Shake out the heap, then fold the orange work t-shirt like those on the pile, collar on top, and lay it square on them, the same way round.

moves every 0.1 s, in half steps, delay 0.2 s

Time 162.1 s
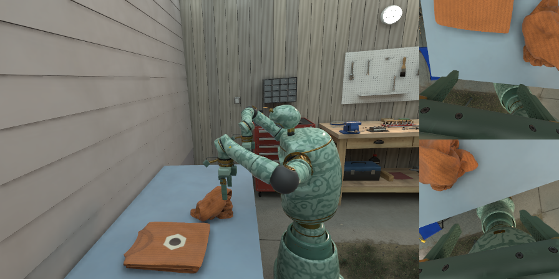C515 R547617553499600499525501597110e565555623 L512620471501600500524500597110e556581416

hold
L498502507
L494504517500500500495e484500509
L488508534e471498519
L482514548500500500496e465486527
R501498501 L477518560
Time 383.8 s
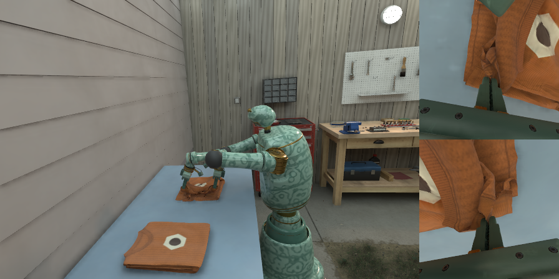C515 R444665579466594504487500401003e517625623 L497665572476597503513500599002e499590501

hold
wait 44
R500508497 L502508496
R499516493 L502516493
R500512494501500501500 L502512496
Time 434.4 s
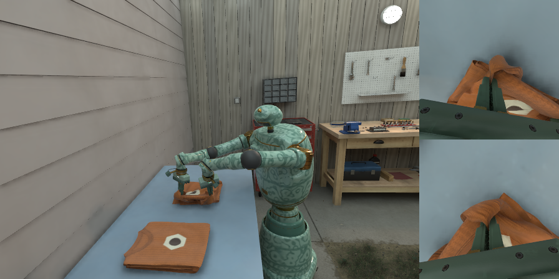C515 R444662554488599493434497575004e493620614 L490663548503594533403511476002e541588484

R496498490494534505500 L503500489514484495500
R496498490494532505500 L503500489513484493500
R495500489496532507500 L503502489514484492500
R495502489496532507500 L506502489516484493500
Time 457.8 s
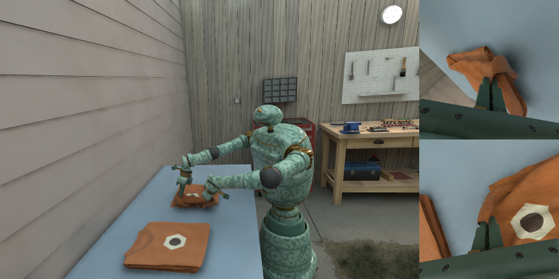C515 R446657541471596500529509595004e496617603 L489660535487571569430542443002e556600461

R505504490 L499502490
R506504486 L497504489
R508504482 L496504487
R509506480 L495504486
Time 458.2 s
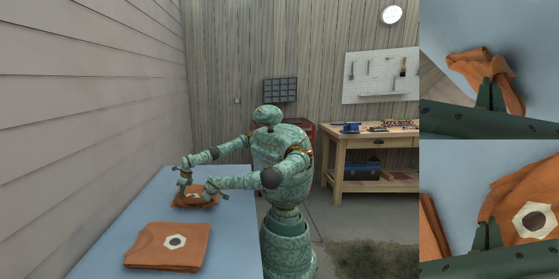C515 R446658539471596500529508595004e496617602 L489660534487571569429542443002e557601461

R508506482499500501500 L495504486
R509504483 L496502487500502500500
R507502487 L496500490
R504502493 L497500494
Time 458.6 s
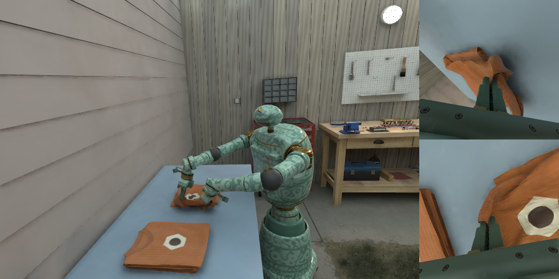C515 R448660534471596500529509595004e498618598 L487661530487571569429543444002e557602460

R502500496
hold
hold
hold
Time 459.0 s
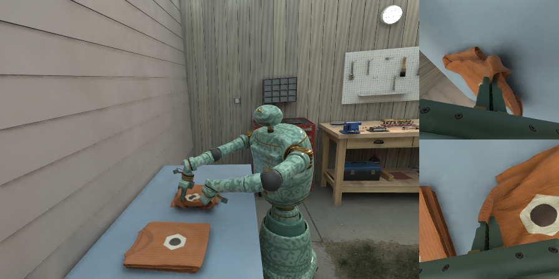C515 R448660533471596500529509595004e498618597 L487662530488571570429543444002e557603460

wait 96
R502500496 L502500496
R502504493500498503500 L502500493
R499506487500498506500 L502502490
R499510484500500506500 L502504487499498499500
R498512480498500507500 L502506484
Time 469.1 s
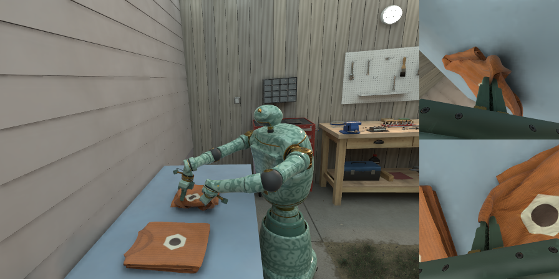C515 R448661532470595500528509596004e499618596 L487662529487571570429543444002e557603460

R499516479498500507500 L502506482
R498518480500500506500 L503508483
R496518482 L502510484
R495518483500500503500 L502512484
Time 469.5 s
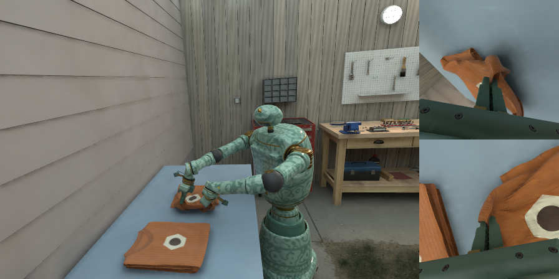C515 R448664528466594499528511595004e501618592 L487663526487571569430543443002e558604459

R495520483 L502512487
R496520484499498501500 L503512489
R497518489 L502510490
R499514493 L502508493
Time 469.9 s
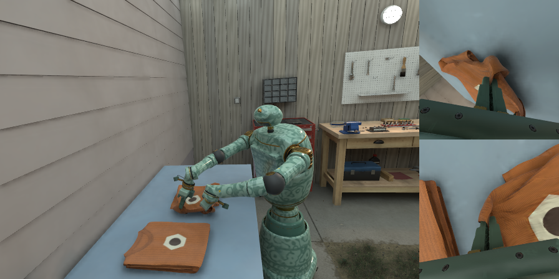C515 R447669524464593500528511595004e505618586 L487666522487571569430543443002e559606458

R499508496 L502506496
R499502499
hold
hold
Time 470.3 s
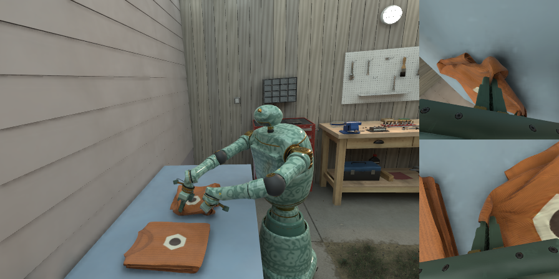C515 R447672522464593499527511596004e507618582 L487668521487571569430543443002e559607458

hold
hold
hold
hold
hold
R500500500
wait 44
R500500500500500500510 L501500501500500500510
R500500500500500500508
hold
R501498501
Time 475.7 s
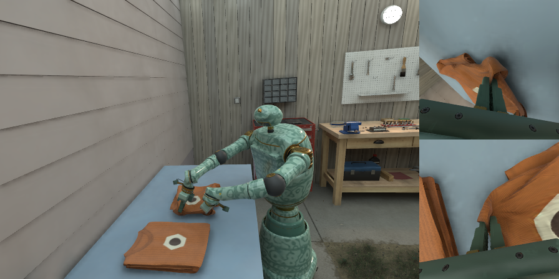C515 R446673522465593499527511596014e508617582 L487668521487571569430543443012e559607458

R501498501499500501512 L500498500500500500512
hold
hold
hold
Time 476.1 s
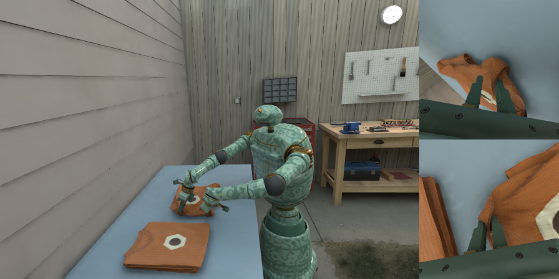C515 R446673522464593499527512596024e507618583 L487668520487571569430543443024e559607458

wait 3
R498486504500500497503 L504488496497502503500
R497470511500498494507 L510476490493504504506
R495454518502494493500 L513462485489508505500
R492442524502492490506 L515450481486514508506
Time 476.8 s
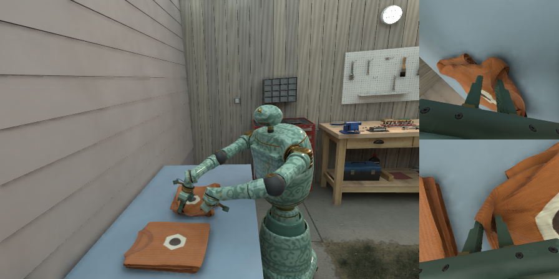C515 R446672523465594499527511596027e507617583 L487667520487572569429542443024e560607458

R492440527500490486500 L513450482481516509500
R492446529502488484500 L512456483479516509500
R492460529505480490500 L509466492484516507500
R494472528504474496500 L504474499487516504500e491470511
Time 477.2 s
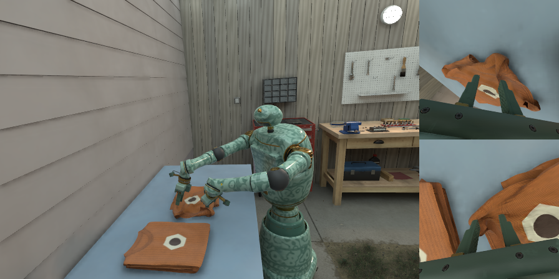C515 R444660527472596497522509597037e504612586 L490658516488578561422531446037e562598456

R494480528504470496500 L503478503489514503500
R494480528504470496504 L503480503489514503504
R494478525504470496500 L504482504489514503500
R494480525506470497500 L503482506487514501503
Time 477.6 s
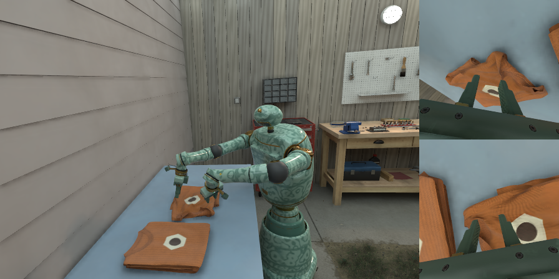C515 R443653533478597496504505600037e500610591 L491652515492584554415522452037e562592457

R495482527506472497500 L504482507487514501500
R495484527504472496500e490490521 L503484509489514503500
R495484527504470496500 L504486510489514503500
R495484524506470497504 L505484511489514503503
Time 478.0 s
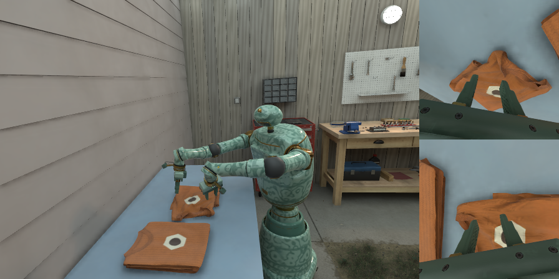C515 R441649540482598494478502598041e497608597 L492648516497589545409516461041e559587461

R494484525506470497500 L505486514489514503500
R496484525504470496500 L504488516489512503500
R496486525504470496500 L504488518489512503500
R496488525504472499503 L505488520489514503503
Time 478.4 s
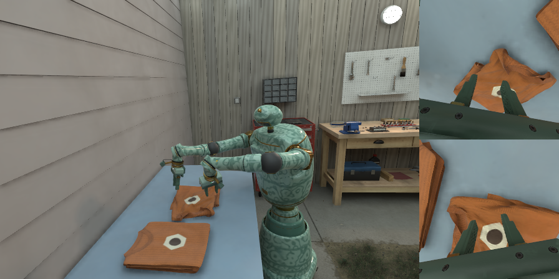C515 R439646544485599494459500591045e496607599 L492645519499592539406512469044e557584463

R497488523504472499500 L504488521489514503500
R497490523504470496500 L504490524489514503500
R498490524504470496500 L505490528489514503500
R498490524506470497503 L505490531489514503503
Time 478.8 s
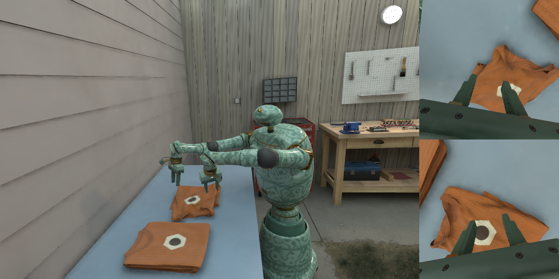C515 R438643550489599494439498579048e494606603 L493643523501595531403508477047e554580468

R498492524506470497500 L503492533489514503500
R498492521504470496500 L505494534489514503500
R499492520504472496500 L503494538489514503500
R502492520506472497500 L503492541489514503503
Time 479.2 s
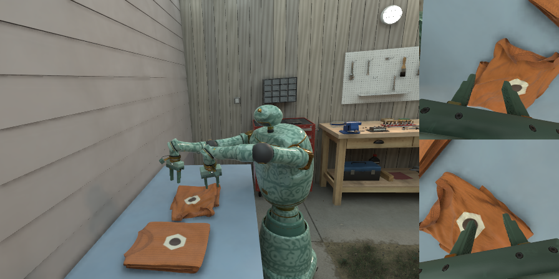C515 R438641555493600495422498563051e494605604 L494641529502598522401504488050e551577474

R501494521504470499500 L503494544489514503500
R501496521503470497504 L503496547487514504500
R502496520504470496500 L503496550487512504500
R504496518506470497500 L503494552489512503500
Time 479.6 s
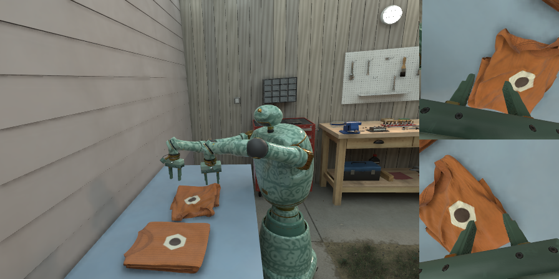C515 R437640560496600497409498541052e493604606 L494640539502599512400502500053e546573485

R505496514506474497500 L503496550491512503500
R504498513503478497500 L504498545491512503503
R503498509501484499500 L503498535493508501500
R503500506501488499500 L502498526496506501500
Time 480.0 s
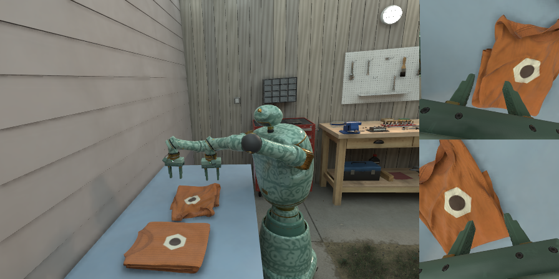C515 R438640563499600499403499522055e493604607 L495640549501600504400500508053e543571494

R503498503 L501498513
hold
hold
hold
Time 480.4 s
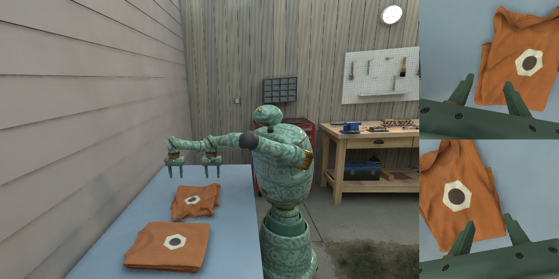C515 R438639565500600500401500513055e493605607 L495640555500600500401500513056e541570500

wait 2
B501502500
B504508500
B509517500
B513524500
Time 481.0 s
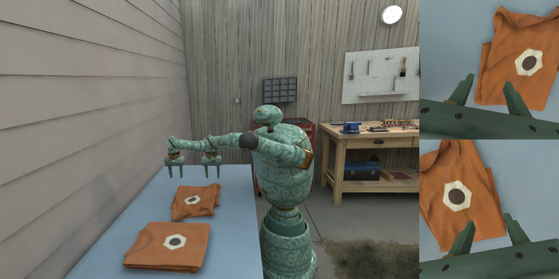C515 R438639564500600500401500513055e493605607 L495639555500600500401500513056e541570500

B514527500
B514527500
B513524500
B510518500
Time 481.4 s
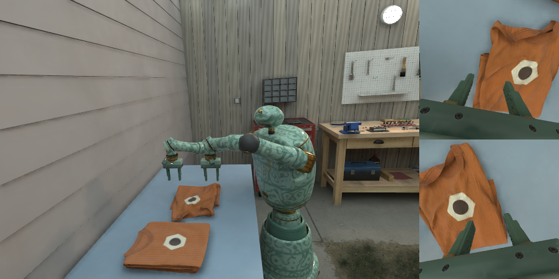C515 R436640552500600500401500513055e491605593 L493640542500600501401500513056e540570486

B505510500
hold
L503498506
hold
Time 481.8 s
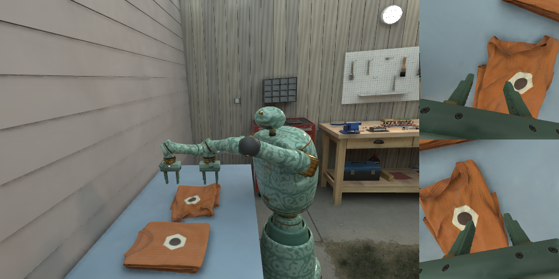C515 R435640544500600500401500513055e490605587 L492640534500600501401500513056e539570480

hold
hold
hold
hold
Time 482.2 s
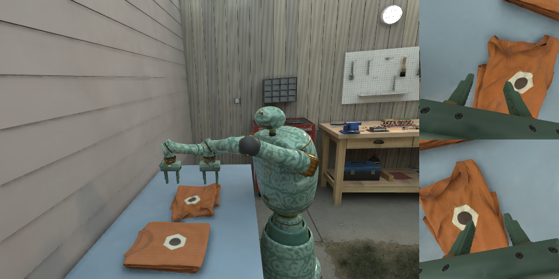C515 R436639545500600500401500513055e490605587 L492640535500600500401500513056e539570480

R502508496 L501508499
R500520492497500500500 L500520497
R499532487496500501500 L497532497
R499542484496500501500 L496542496500500500497
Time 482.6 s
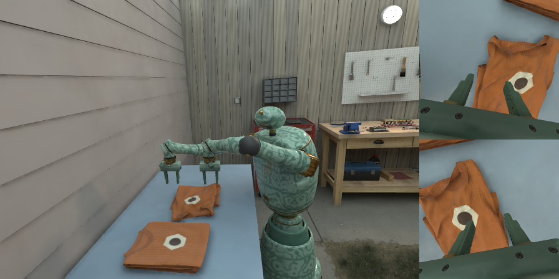C515 R436640545500600500401500513055e490605587 L492640535500600500401500513056e539571480

R501552480496498501500 L496552493
R499558476493498501500 L496558493
R498560474493500501500 L496560493
R499558476493500501497 L496560493
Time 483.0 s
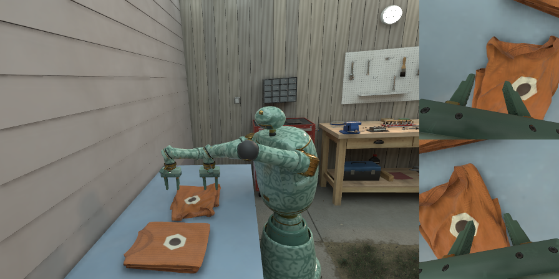C515 R435649541500600497401500513055e491610586 L491650534500600500401500513053e537576479

R499554479494500503500 L496554493499500501500
R499546482494500503500 L497546494
R499534487496500501500 L499534496
R500522492 L500522497500500500500
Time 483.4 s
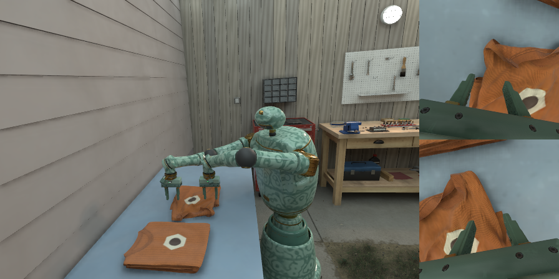C515 R435664535499600492401500513052e493617583 L490664532500600500401500513053e534585479

R502510496499500501500 L500510500
hold
hold
L501498499
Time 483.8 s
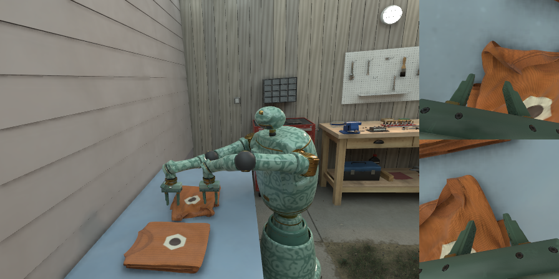C515 R435668534499599490401500513052e494618582 L490668532500600500401500513053e534587479

hold
hold
R503514500 L499516501
R506530497501498499500 L497532503
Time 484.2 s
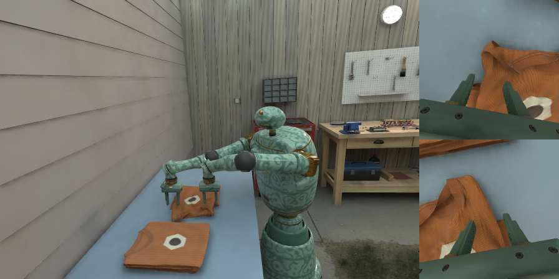C515 R435668534498599490401500513052e493618583 L490668532500600500401500513053e534587479

R506538497 L494538503
R506534497 L496534501
R503520500 L500520503
L501506501
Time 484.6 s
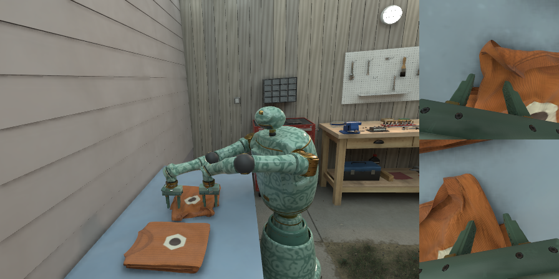C515 R436674533499600491401500512052e494620581 L489674532500600500401500513053e533591480

hold
hold
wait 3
R501502499 L500502500
R501504499 L500504500
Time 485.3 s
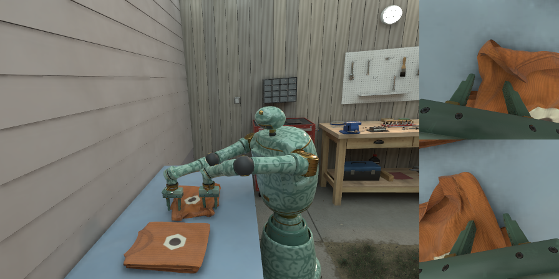C515 R436677533499600491401500512052e495621581 L489677532500600500401500513053e532593481

R500504500 L501504501
R500506500 L501504501
R501504499 L501504501
R501504499501500501495 L500504500500500500493
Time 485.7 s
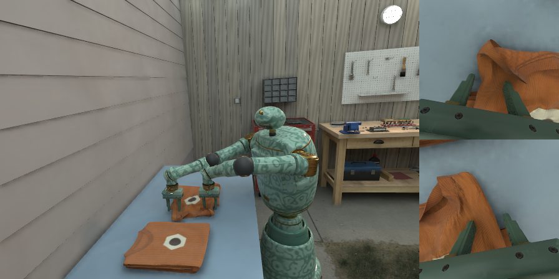C515 R436678533499600491401500512052e495621581 L489678532500600500401500513053e532594481

hold
R500504500
L503500500
R500504500500500500494 L503502500500500500495
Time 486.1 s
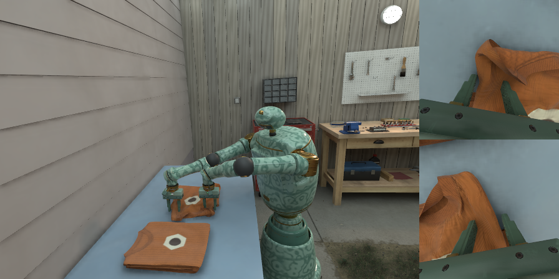C515 R436678533499600491401500512047e495621580 L489678532500600500401500513046e532594481

L500504500
R499504501500500500494 L500504500500500500493
hold
R499504501
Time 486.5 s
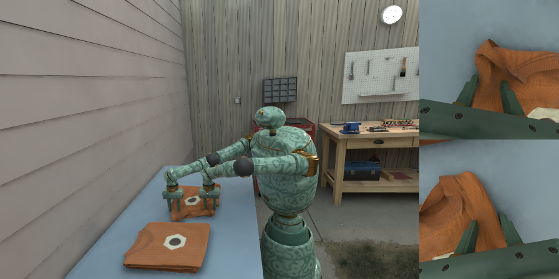C515 R436679533499600491401501512035e495620579 L489679532499600500401499513035e532595481

hold
R499506501500500503494 L501504499500500497495
hold
R499504501500502500500
hold
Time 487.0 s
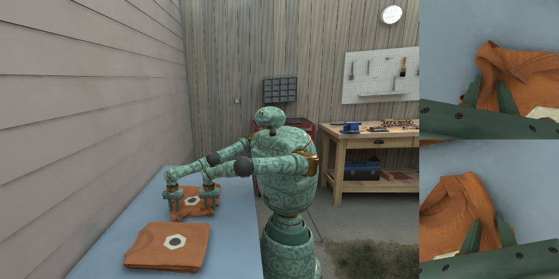C515 R436679533499600491401500512030e495620580 L489679532499600500401499512030e532595481

R499506501500500500494 L503504500499500499494
hold
hold
hold
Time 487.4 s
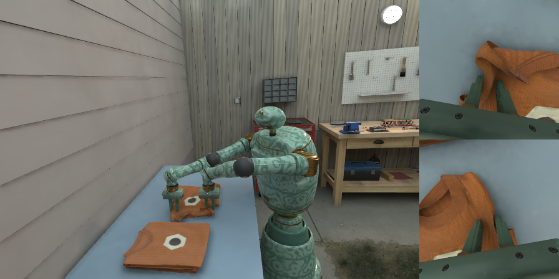C515 R436679533500600491401501512024e496620579 L489679532500600500401500512025e532595481

R497504503500500503495 L503506500500502500494
hold
R497506503501500501493 L503504500500500497493
hold
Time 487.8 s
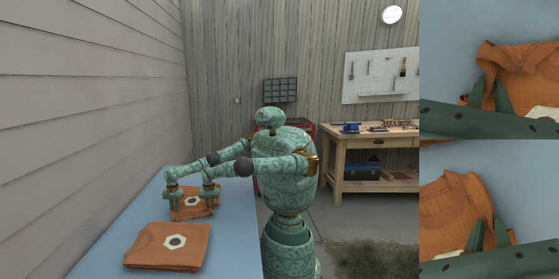C515 R436679533500600491401501512020e495620580 L489679532499600500401499513020e532595481

hold
hold
R500500500500500500500 L500500500500500500500
hold
hold
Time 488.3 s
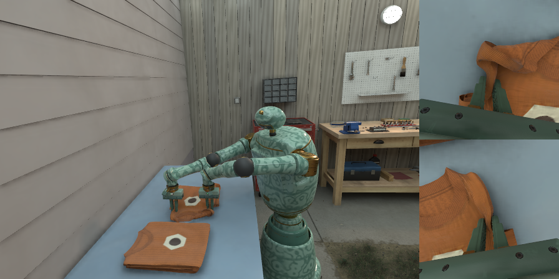C515 R436679533499600491401501512013e496620579 L488679532499600500401499513014e532595481

hold
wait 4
R499502501500500500494 L503502500500500500493
R499502501500500500494 L503502500500500500493
L501502499499500499493
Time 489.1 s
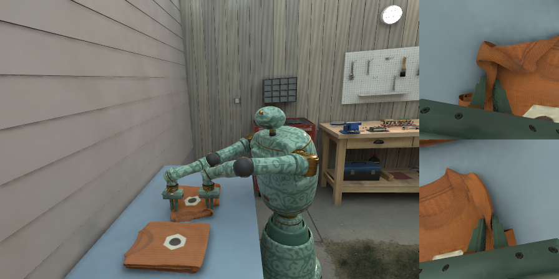C515 R436679533500600491401501512013e496620579 L488679532499600501401499513013e532595481

hold
hold
L504502502
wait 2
L503502500
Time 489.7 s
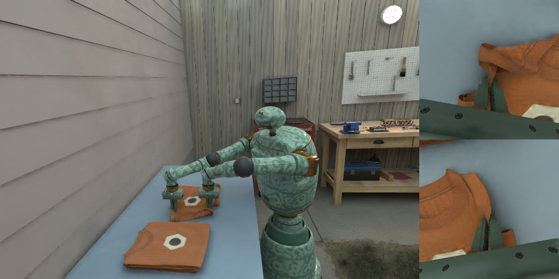C515 R436679533500600491401501512006e496620579 L488679532499600500401499513007e532595481

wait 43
R500492500 L504492502
R501480501 L504482502
R501468504501500501500 L503468503
R501456504 L503456503
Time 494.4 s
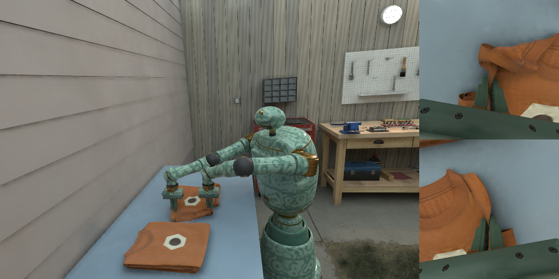C515 R436677532500600491401501512005e495620580 L488677532499600500401499513006e532594481

R504446504501500501500 L503446506500500497500
R504440507 L503442509
R503440511501502501500 L501440510
R504440510 L503440511
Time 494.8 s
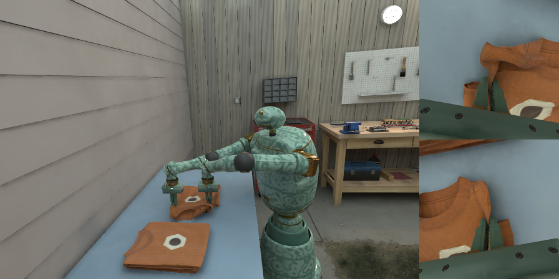C515 R437668533499600492401500512005e494619582 L488668533500600500401500513006e533589481

R504440513504500502500 L502444514
R504442516 L502446520
R504448518504500499500 L505450523
R504456518 L505458523
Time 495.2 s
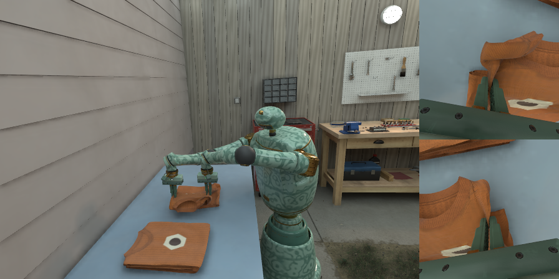C515 R437655536498600494401499513005e492616585 L488655536500600500401500513006e534582482

R504466516503500500500 L504470518
R503476511 L502478514
hold
R501494501 L503496503
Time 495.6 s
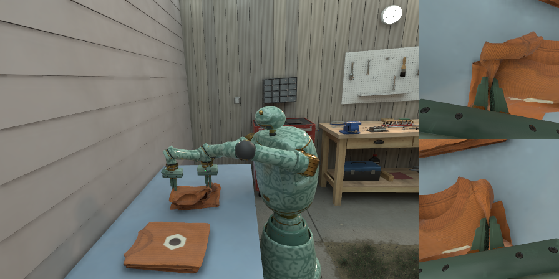C515 R438647539499600496401499513005e491612587 L489647540500600500401500513006e535577486

hold
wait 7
R501498507 L503498509501500499500
R504498516503500500500 L504500518504500499500
R506500524504500499500 L506502530
